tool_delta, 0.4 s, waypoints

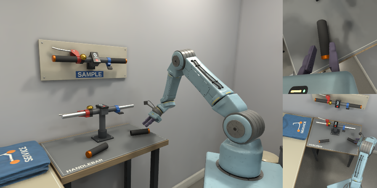R 28 350 1078, -74 62 -28, -35 1 94, 33. Base. Camera 410, 0 16 99, 100 -2 0

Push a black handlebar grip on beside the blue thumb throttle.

R497500502501500500500 B501500500
